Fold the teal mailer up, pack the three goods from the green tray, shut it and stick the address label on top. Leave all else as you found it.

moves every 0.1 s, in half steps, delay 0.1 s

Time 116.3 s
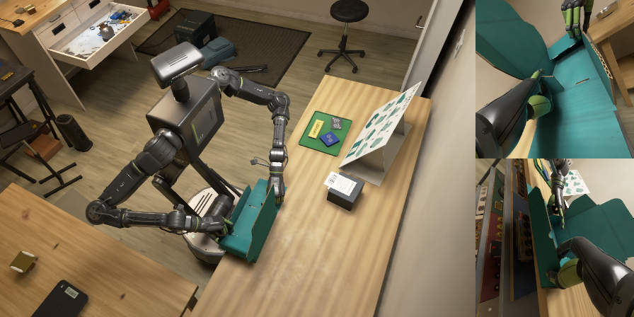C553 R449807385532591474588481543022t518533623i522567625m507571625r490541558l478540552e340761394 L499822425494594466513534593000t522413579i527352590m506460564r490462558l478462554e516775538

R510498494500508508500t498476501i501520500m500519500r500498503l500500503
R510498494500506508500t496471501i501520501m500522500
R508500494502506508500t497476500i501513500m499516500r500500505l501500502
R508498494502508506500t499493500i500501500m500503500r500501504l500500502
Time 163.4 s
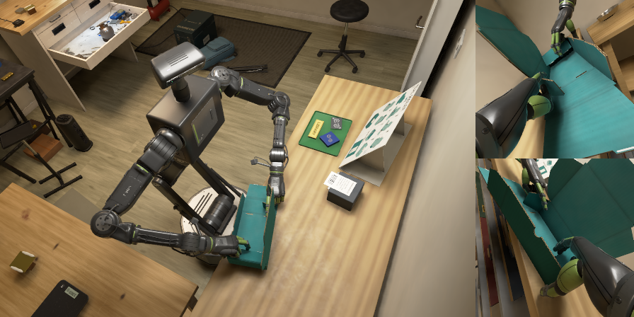C553 R461810369523597491594480527083t515498625i523596625m508596625r490539566l478539560e357745373 L499821424494593464514537592000t522414580i525359599m506460564r490462558l478462554e516776538

Rt502511500
hold
hold
hold
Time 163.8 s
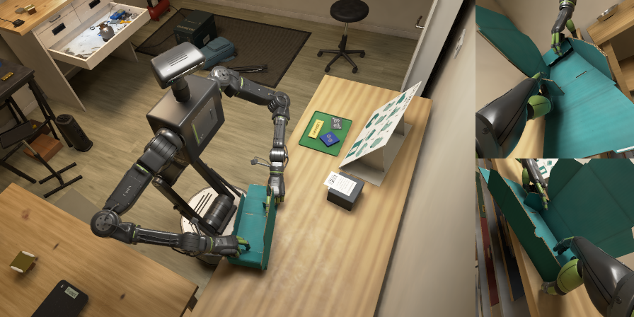C553 R460810369523597492594480527074t517507625i523596625m507596626r490539566l478539560e357745373 L499821424494593464514537592000t522414580i525359599m506460564r490462558l478462554e516776538

hold
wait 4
R502504496504504492500
R502502496508504486500
R502500498510502484500
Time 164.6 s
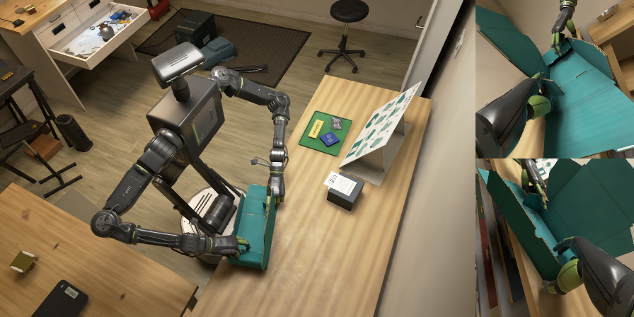C553 R461810369526596493594477526072t517509625i523596625m506595626r490539566l478539560e356746373 L499821424494593464514537592000t522414580i525359599m506460564r490462558l478462554e516776538

R504500496508502484500e484542524
R504500496508502484500m497500499
R504500500508502484500
R502500500506502490500
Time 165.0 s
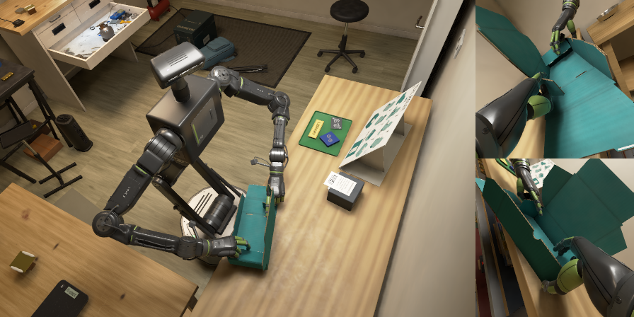C553 R462810369536593498591466525072t517509625i523596625m504594625r490539566l478539560e353754378 L499821424494593464514537592000t522414580i525359599m506460564r490462558l478462554e516775538

hold
hold
R488474496t498495500i500494500m503495500r500501500
R474444492502502500500
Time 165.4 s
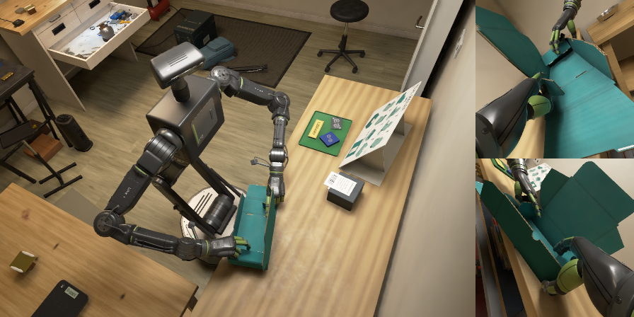C553 R461809369538592499590463524072t517509625i523596625m504595625r490539567l478539560e352758380 L499821424494593464514537592000t522414580i525359599m506460564r490462558l478462554e516775538

R480432484506508506500r500501499
R492436472508516516500m500497501
R505448462508522522500m500499501
R507462458510526524500e522466472
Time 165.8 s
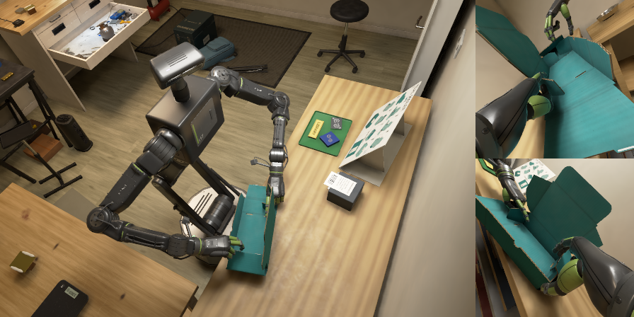C553 R457795364532595500594469515071t515504625i523590625m506590625r490540566l478539560e349752381 L499821424494593464514537592000t522414580i525359599m506460564r490462558l478462554e516776538

R505470454510528522500e526472474
R503474448510528520500e522470476
R501484442508530518500
R499492438506534514500
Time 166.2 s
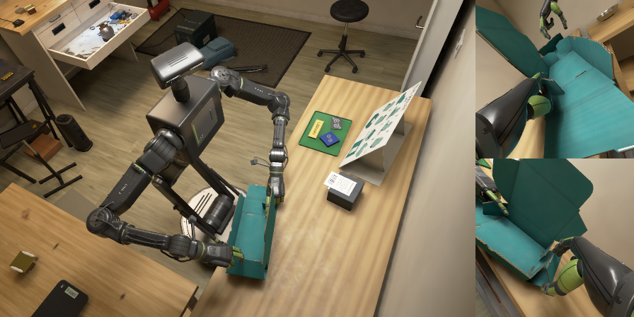C553 R457789351515599503598485489071t515504625i523590625m507590626r490540566l478539560e355743374 L499821424494593464514537592000t522414580i525359599m506460564r490462558l478462554e516776538

R495500434506536510500
R493504436506534506500
R497504462502520504500
R500502488
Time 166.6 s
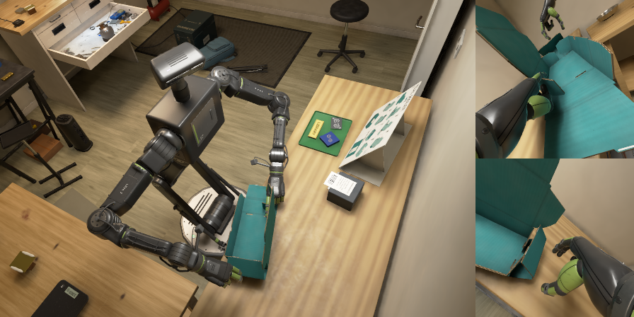C553 R456790339511599504594491467071t515504625i523590625m507590626r490540566l478539560e358740372 L499821424494593464514537592000t522414580i525359599m506460564r490462558l478462554e516776538

hold
hold
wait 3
R502500500
hold
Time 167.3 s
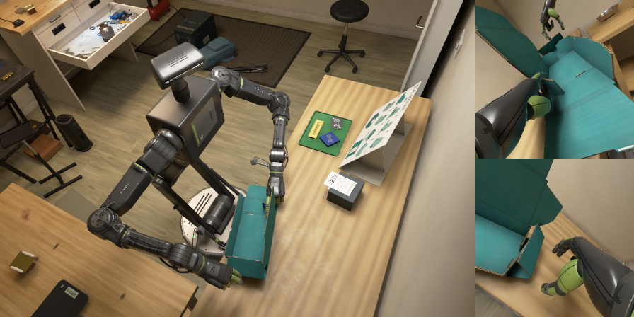C553 R456790339510599504594491467071t515504625i523590625m507590626r490540566l478539560e358740371 L499821424494593464514537592000t522414580i525359599m506460564r490462558l478462554e516776538

R502498502
hold
hold
R502518508
R502538516
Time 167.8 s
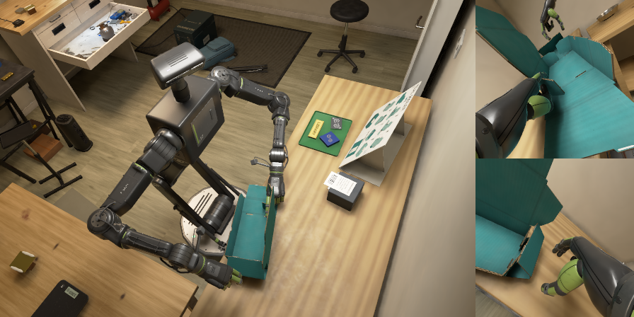C553 R456792339510599504594491467071t515504625i523590625m507590626r490540566l478539560e358740371 L499821424494593464514537592000t522414580i525359599m506460564r490462558l478462554e516776538

R502546518500502500500
R502546516
R502546512500502500500
R502542512500504500500
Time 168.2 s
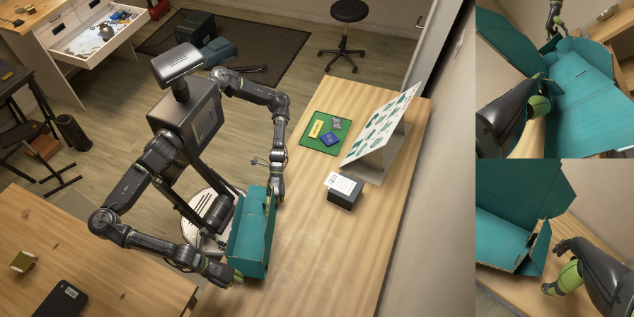C553 R456801342510599504594491466071t515504625i523590625m507590626r490540566l478539560e358739371 L499821424494593464514537592000t522414580i525359599m506460564r490462558l478462554e516776538

R506520518
R508498528500502500500
R506488532500504500500
R506486532500506500500
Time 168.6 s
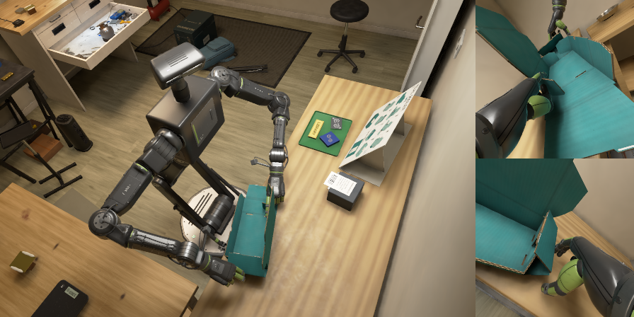C553 R457805346510599504593491464071t515504625i523590625m507590626r490540566l478539560e359738370 L499821424494593463514537592000t522414580i525359599m506460564r490462558l478462554e516776538

R508488532500506500500
R508490532500508500500
R508492532500516502500i501499501
R508494532502522504500
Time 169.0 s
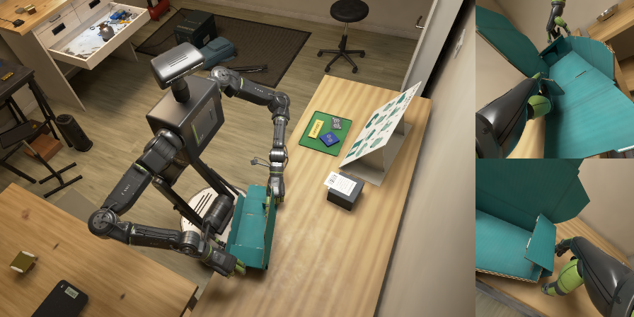C553 R459802354511599502589491456071t515504625i523590625m507590626r490540566l478539560e358740371 L499821424494593464514537592000t522414580i525359599m506460564r490462558l478462554e516776538

R510494530502526502500
R508496526500528502500
R506496516500518502500t503500500
Rt502504500i500501499m500498499
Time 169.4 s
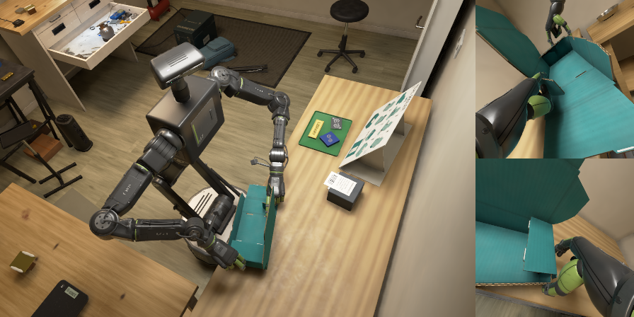C553 R460801358510599501580493440072t514503624i524590626m507590626r490540566l478539560e361737369 L499821424494593463514537592000t522414580i525359599m506460564r490462558l478462554e516776538

R502500502t502509500i500498500m500496499r500500498l501501498
Rt502514500i500496500m500494499r500500497
Rt501508500i500497500m500497500r500500497l501501497
Rt500506500i500495500m500496500r500500497
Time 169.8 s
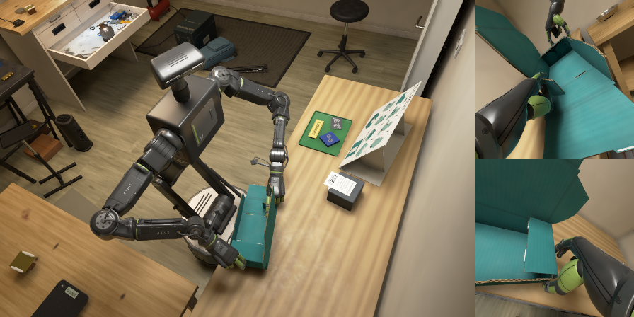C553 R460802359510600502580493440059t515512624i523588626m506584625r490540564l479540558e362737369 L499821424494593463514537592000t522414580i525359599m506460564r490462558l478462554e516776538

Rt500503500m500497500r500500497l500500498
R502498504t500501500r500500497l500500498
R502498508r500501498
R504498514r500501500
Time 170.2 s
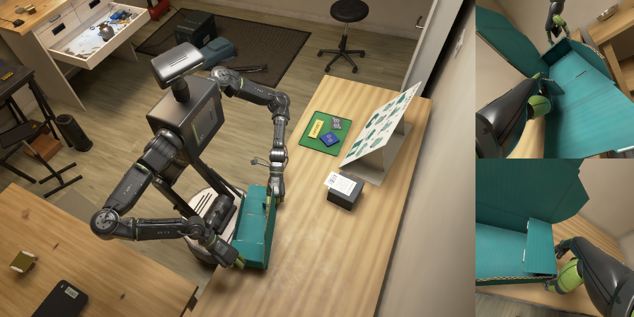C553 R460802359510600501580493440057t515512625i523586626m506582625r490540561l479540555e362736369 L499821424494593463514537592000t522414580i525359599m506460564r490462558l478462554e516776538

R504498516r500500502l500500501
R504498514t501500500l500500502
Rr500500502
Rr500500502l500500502
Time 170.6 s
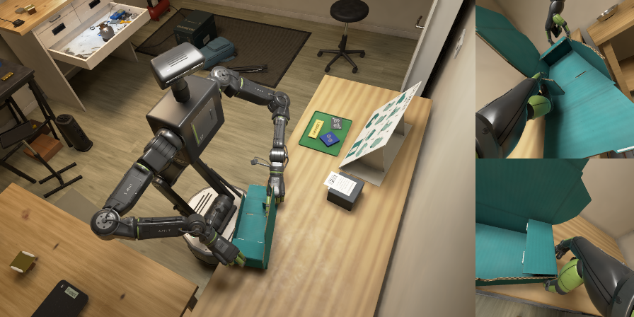C553 R461801361510600501580493440058t514512624i522587626m506582625r490541563l478540557e363735368 L499821424494593463514537592000t522414580i525359599m506460564r490462558l478462554e516776538

Rt501500500
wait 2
R500500502502488500500r500500501
R500502498504476498500
R500502496504472498500t500493500i502503500m500508500
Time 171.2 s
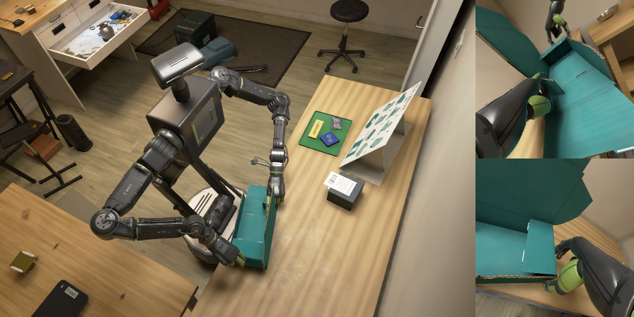C553 R461802360510599503584493446058t515511624i522586625m506581625r490541565l478540558e360738370 L499821424494593463514537592000t522414580i525359599m506460564r490462558l478462554e516776538

R498500496504472498500i502503500l501499501
R500500494504472498500t500495500i502502500m500506501r500500501l500500501
R502500494504470498500t500497500i502502500l500500501
R502500496504476500500i503503500m500501500l500500501
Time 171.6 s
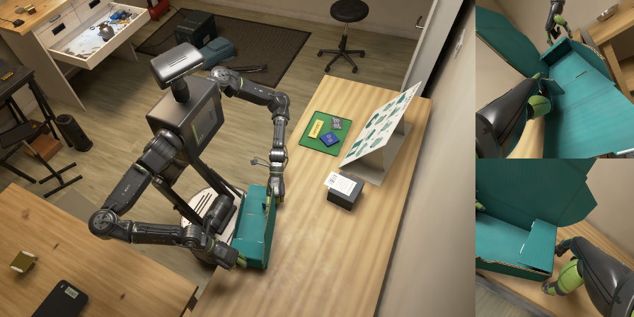C553 R460802358510599507592493462068t515505624i522588625m506589625r490540565l479539559e359740371 L499821424494593463514537592000t522414580i525359599m506460564r490462558l478462554e516776538

R502500500
Ri504503500
hold
R502498502500500500500i504504500 L502498502500500500500
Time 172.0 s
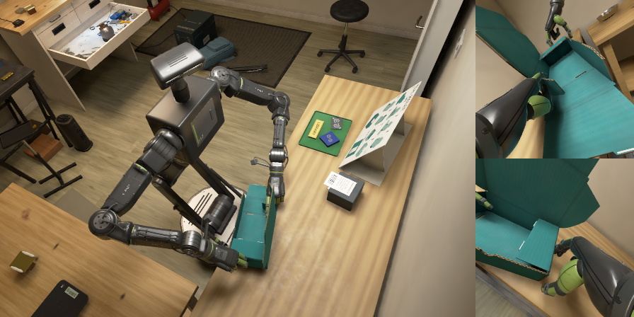C553 R460802357510599509595494468071t515504625i523588625m507590625r490541566l479539559e359739371 L499821424494593463514537592000t522414580i525359599m506460564r490462558l478462554e516776538

hold
Li504494493
Li507489488
Ri500500499 Li508490487
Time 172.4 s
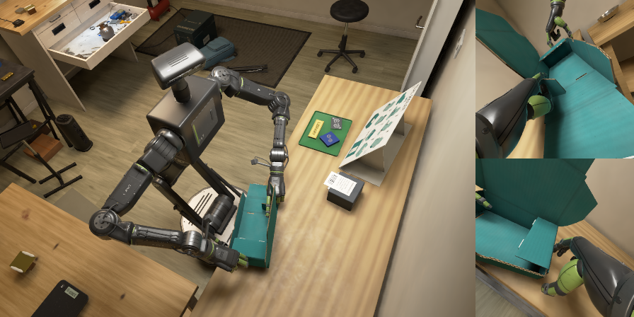C553 R460802357510599509595494468072t515504625i526592626m507590625r490541566l479539559e359739371 L499821424494593463514538592000t522413579i528355595m506460564r490462558l478462554e516776539

L498500502i506493489
R498496502500494500500i499499500 L498504502502500500500i501498497
R496496502500486500500 L496508504504500500500i495505507
R496496498502478500500 L496510504504500500500i490507511
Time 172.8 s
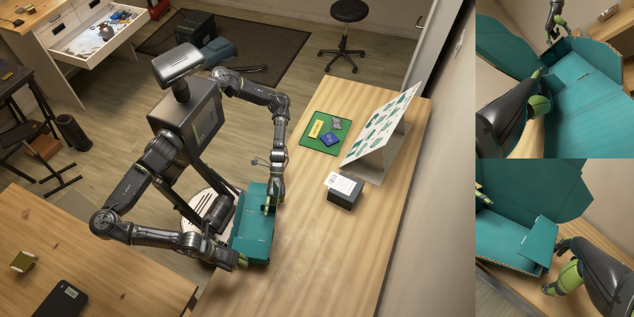C553 R460802357509599510596494472072t515504625i525591625m507590625r490541566l479539559e359739371 L499821424493593464513537592000t522413579i532349586m506460564r490462558l478462554e516776538

R500496494504474500500i499499500 Lt499499499i488509512
R502496494502480500500 Li489509511
L506510506i492512513
R502498500500498500500 Li497512512
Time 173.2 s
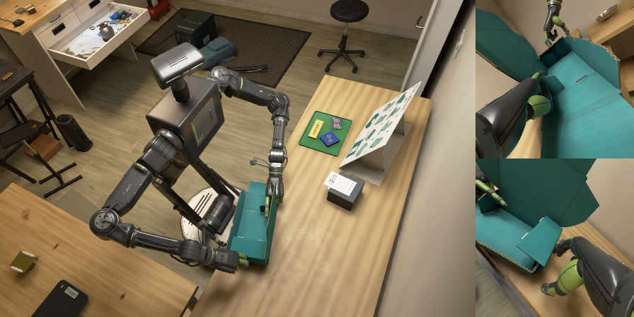C553 R460802356507599513599495486072t515504625i523590625m507590625r490541566l479539559e361736369 L498821424493593464514537592000t521413580i522355594m506460564r490462558l478462554e516776538

Ri500499500 Li503513513
L506512506506498500500i508510510
hold
Ri501500500
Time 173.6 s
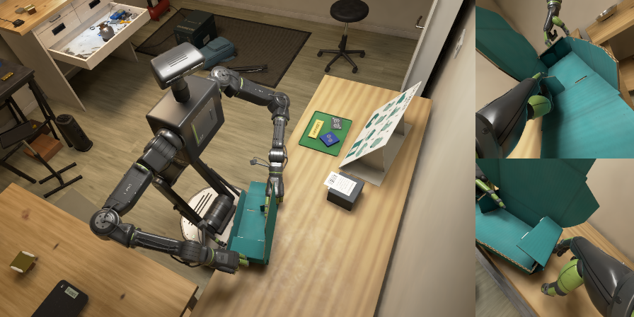C553 R460802356507599513599495487071t515504625i523589625m507590625r490541566l479539559e362736369 L498821424494593464514536592000t522414580i528361601m506460564r490462558l478462554e516776538

R498498506500506500500 L504516504
R496498512498518500500 L504518504
R496498516496528500500 L504520506
R496498516494530500500 L504522506
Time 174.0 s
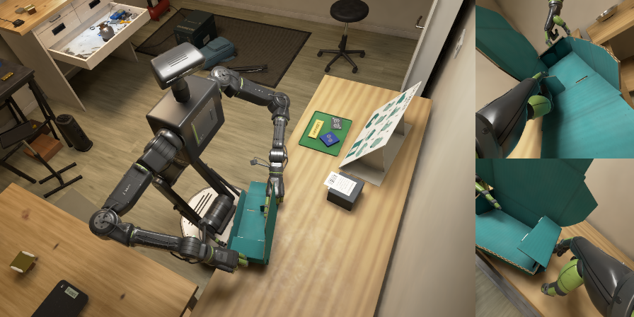C553 R459802358509599511597494475071t515504625i524590625m507590625r490541566l479539559e359739371 L498821424493593464514537592000t522414580i530361601m506460564r490462558l478462554e516776538

R498498518494530500500 L504524506
R504498522498534500500i500500501
R510498524500536500500
R512498524500536500500i501499501
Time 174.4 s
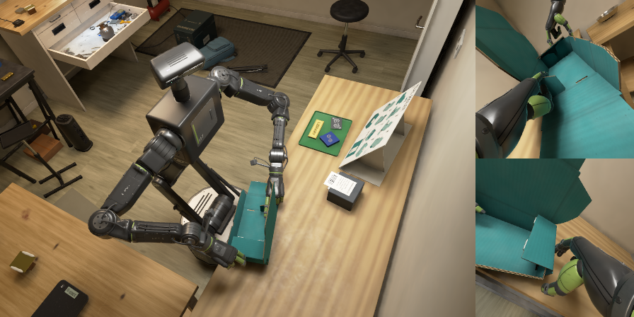C553 R459801361511599506588493454072t515504625i523590626m507590625r490541566l479539559e357742372 L498821424493593463514538592000t522414580i530360601m506460564r490462558l478462554e516776538

R510498522500528500500i502499500
R508498518500514500500
R506498514500506500500
R506498514500504500500i503499500
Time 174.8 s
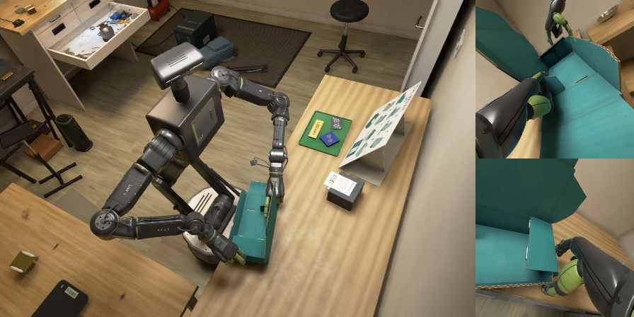C553 R461801364512599504579492439072t514503624i522590626m507590625r490541566l479539559e361738370 L498821424493593463514538592000t522414580i530360601m506460564r490462558l478462554e516776538

R506498514t501501500
Ri503498500
hold
Li495494494
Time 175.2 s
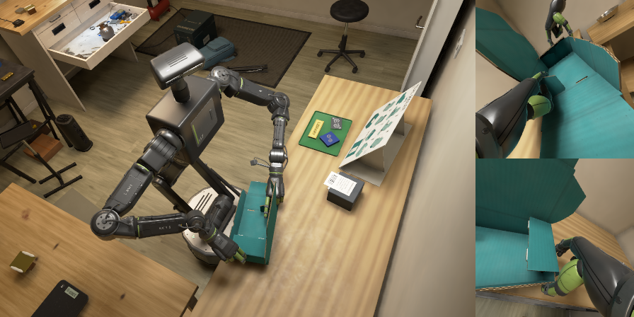C553 R461801365513599503577492437072t514504624i523591625m507590625r490541566l479539559e362736369 L498821424493593463514538592000t522414580i530360600m506460564r490462558l478462554e516776538

Ri503497500 Li492493492
Ri503497500 Li490494492
Rt501501500 Li492501501
Ri502497500 Li498506509
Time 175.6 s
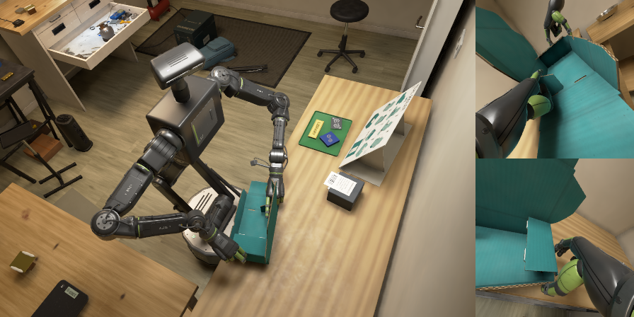C553 R461801365513599503578492437071t515504624i525590625m507590625r490541566l479539559e362736368 L498822424494593464514537592000t522412578i521350587m506460564r490462558l478462554e516776538

Li505507511
Ri501498500
Rt501504500 Li509509512
Rt502517500 Li509511513
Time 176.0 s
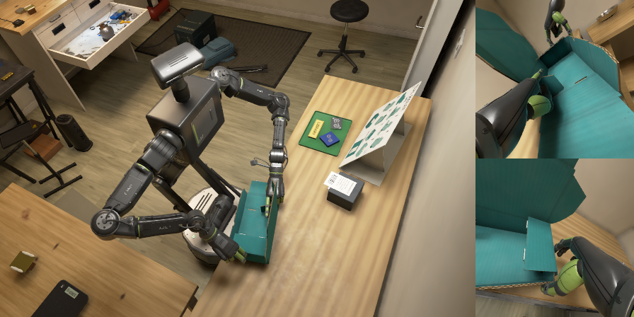C553 R461801365513599503578492437071t515504624i525590625m507590625r490541566l479539559e362736368 L498821424493593463514537592000t522413579i525350589m506460564r490462558l478462554e516776538

Li509512514
Rt501511500 Li505512514
Rt500501500 Li500512513
Rt500498500i502499500 Li495511512
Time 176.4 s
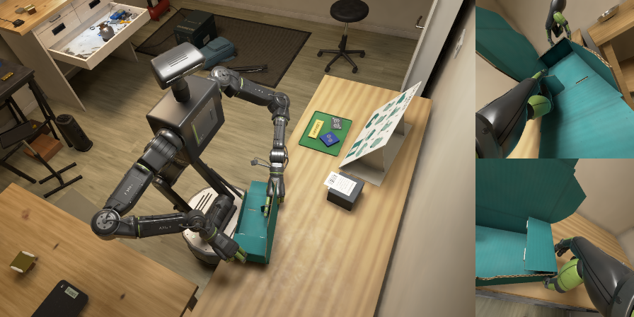C553 R461801365513599503578492437059t517516625i525590625m507590625r490541566l479539559e362736369 L499821424493593463513538592000t522414580i532355595m506460564r490462558l478462554e516776538

Rt500498500i502500500
Rt501507499i501497500
Rt501510499
hold
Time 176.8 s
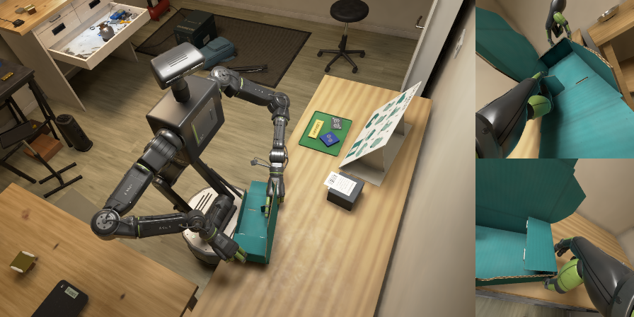C553 R461801365513599503578492437059t517516624i525590625m507590625r490541566l479539559e362736369 L499821424493593463513538592000t521414580i528358599m506460564r490462558l478462554e516776538

Rt501506500
Rt501504500
Ri501498500
hold
R502500506
R504500508
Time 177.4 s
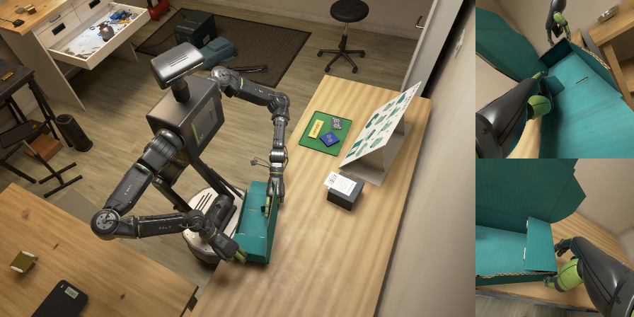C553 R461801365513599503578492437056t518519625i525590625m507590625r490541566l479539559e362736369 L499821424493593463513538592000t521414580i528358599m506460564r490462558l478462554e516776538

R504500510
R504500512
R504500512
hold
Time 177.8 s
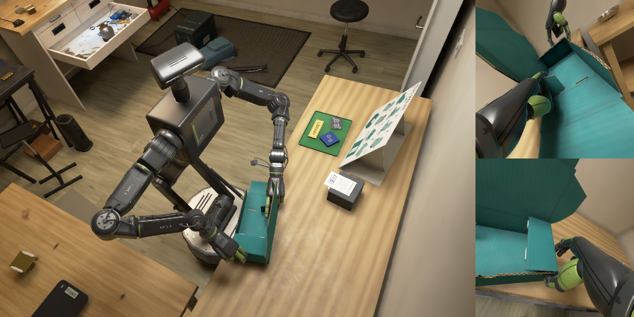C553 R461801366513599503577492437056t516520625i524592625m507590625r490541566l479539559e363734368 L499821424493593463513538592000t521414580i528358599m506460564r490462558l478462554e516776538

Rt502502500
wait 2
Rt499494500i501500500
Rt499491500i501500500
Rt498489500i501500500
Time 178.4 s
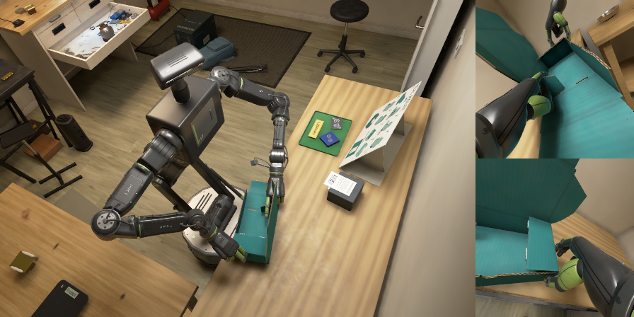C553 R462801366513599503577492437059t516518625i523593625m507590625r490541566l479539559e364734368 L499821424493593463513538592000t521414580i528358599m506460564r490462558l478462554e516776538

Rt500497500i501499500
Rt500503500
Rt501506500
Rt501508500
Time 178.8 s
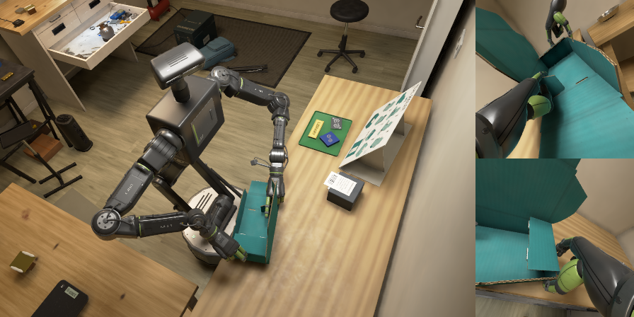C553 R462801367513599503577492437065t515512625i522593624m507590625r490541566l479539559e364734368 L499821424493593463513538592000t521414580i528358599m506460564r490462558l478462554e516776538

Rt502511500
Rt502512499
R502500504500498502500t501511499
Rt500506499
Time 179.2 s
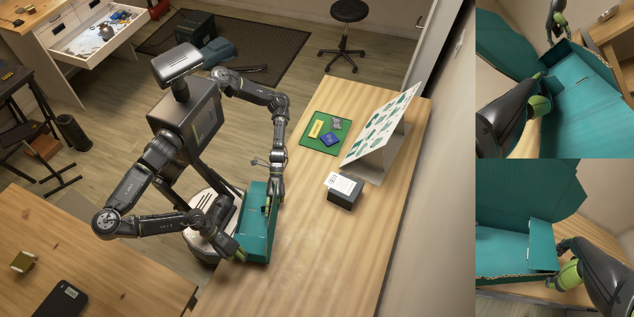C553 R461801367513599503577492437056t517521625i522594624m507590625r490541566l479539559e364734368 L499821424493593463513538592000t521414580i528358599m506460564r490462558l478462554e516776538

Rt500501500
hold
R500498504498504500500
R500498504492508496500t499494500
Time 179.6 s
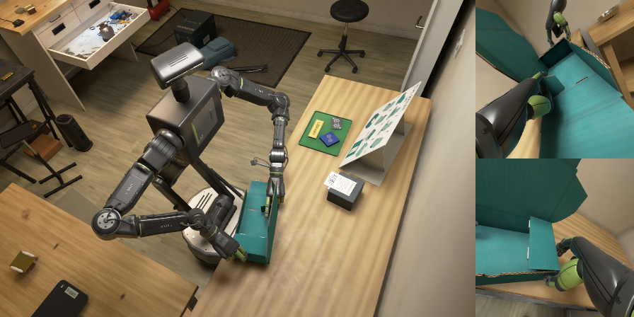C553 R462801367512599503577492437056t517521625i522594624m507590625r490541566l479539559e364733367 L499821424493593463513538592000t521414580i528358599m506460564r490462558l478462554e516776538

R498496504488506490500t498490500
R498494506486502486500t498487499
R498494506484500486500t499495500e480522510
R498496508484494488500t501503500
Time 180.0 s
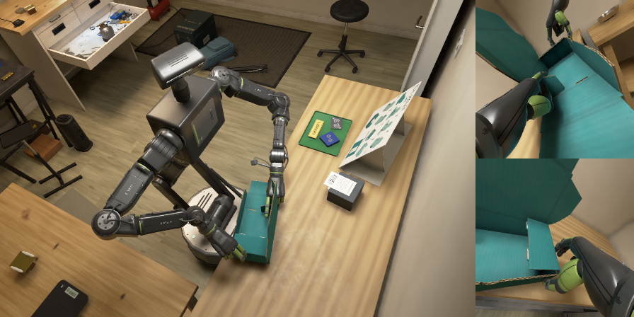C553 R461801367519598495573482434065t515512625i523593624m507590625r490541566l479539559e362736369 L499821424493593463513538592000t521414580i528358599m506460564r490462558l478462554e516776538

R500496508488492492500t501506500
Rt502509500
Rt502512500
R502498502500500500500t502514500 L502500502500500500500
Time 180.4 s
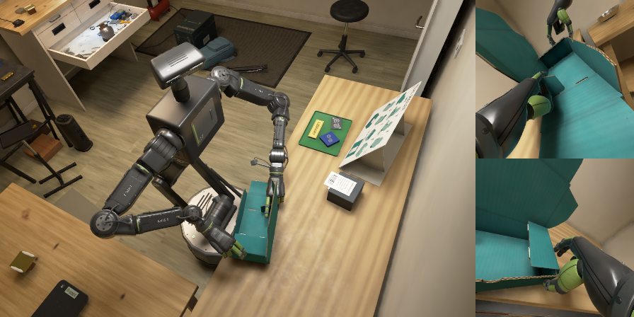C553 R461800367525596487574472438062t516515625i522594624m507590625r490541566l479539559e359740371 L499821424493593463513538592000t521414580i528358599m506460564r490462558l478462554e516776538

Rt501513499
Rt501507499 Li499496495
Rt500500499 L500504502i498491490
Li497489487
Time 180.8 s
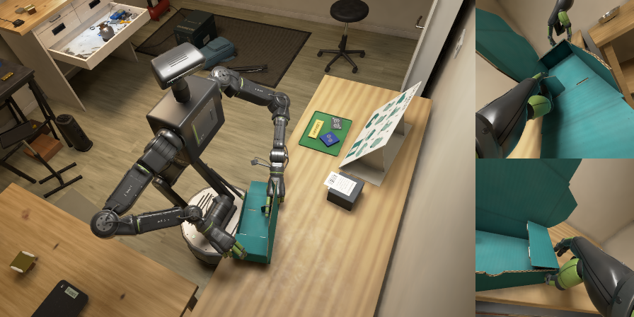C553 R461800367525596487573472438054t517524625i523595624m507590625r490541566l479539559e359740371 L499821424493592463513538592000t521413579i527358598m506460564r490462558l478462554e516776538

Rt499493500 Li497493491
Rt498488500 Li498500500
R500498504496494498500t498485500 L498508506502500498500i501503504
R502498506494486496500t499492500 L498516508506500498500
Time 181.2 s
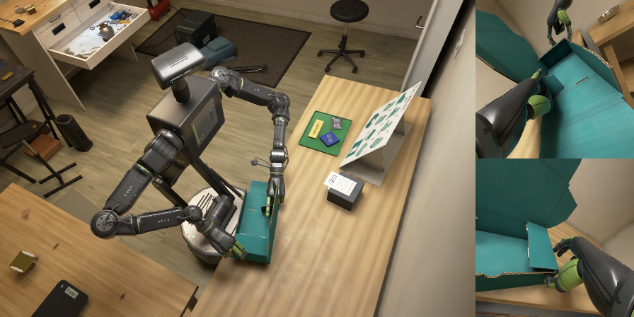C553 R462800367526596487574472439062t515514625i523593624m507590625r490541566l479539559e358741371 L499821424493593463513538592000t522413578i524350587m506460564r490462558l478462554e516776538

R502500506496484498500t500502500 L500516508i503508511
R502500504498486500500t501507500 Li503511514
Rt501509500 Lt499499499i504512514
R502498502500502500500t502513500 L502500502500500500500i503512513
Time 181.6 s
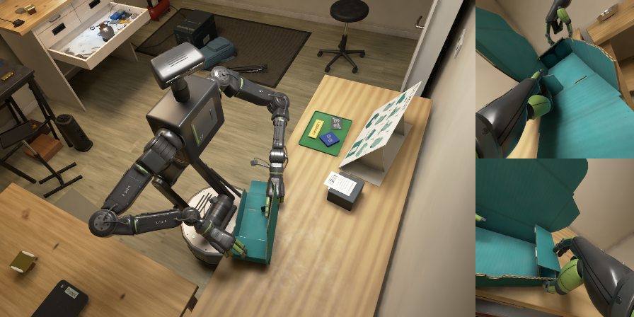C553 R462800368528595487579469447065t515512625i523593624m506590625r490541566l479539559e355743373 L499821424493593463513537592000t521413579i528354593m506460564r490462558l478462554e516776538

Rt502515500 Li502512512
Rt502514499 L500504502i499509509
Rt501509499 Li496504505
Rt500501499m500498500 Li494501502
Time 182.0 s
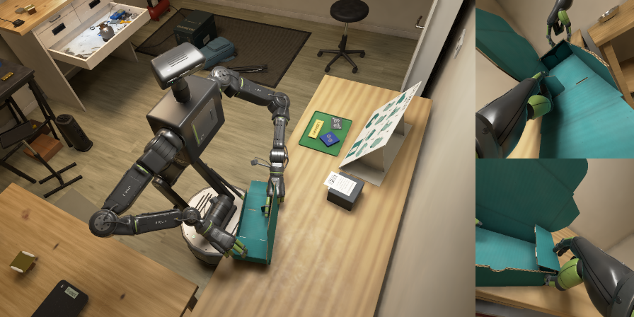C553 R462800368528595487578469446054t517523625i524593624m506591625r490541566l479539559e356743373 L499821424493592463513538592000t521413579i529362601m506460564r490462558l478462554e516776538

Rt499494499 L500508504
R502498502502496500500 L500518506506500498500
R502500504502492502500t498488500 L500526508508500498500
R502504504502490504500t498487501 L502526510
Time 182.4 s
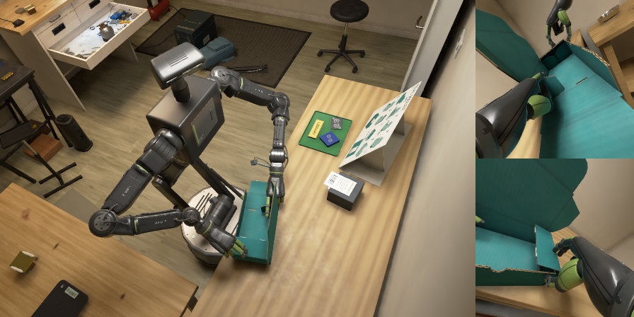C553 R462800368528595488579470447058t515519624i524592624m505590625r490541566l479539559e355743373 L499821424494593463513538592000t521413579i525357598m506460564r490462558l478462554e516776538

R502508504502490504500t499495501 Li504499499
R504512506504488504500t501503500 L502524508i507500500
R504512506504490506500t501507500 Li508502502
Rt502509499 Li506508508
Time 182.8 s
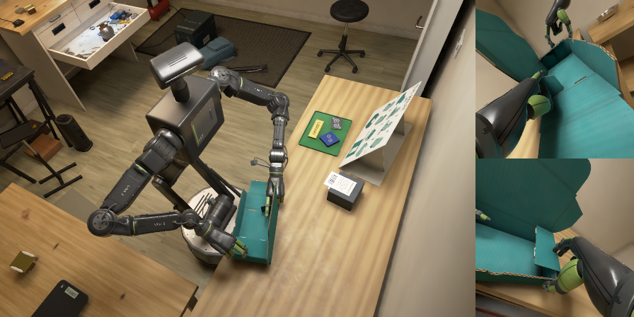C553 R462800368527596490583471453065t514512625i523592624m504592625r490541566l479539559e355743373 L499822424494593463513537592000t521412577i528352591m506460564r490462558l478462554e516776538

R504500500500500500500t502512499 L502500500500500500500i503511512
Rt502513499 Li499511512
Li493500501
R500500504t501505500 Li488499500
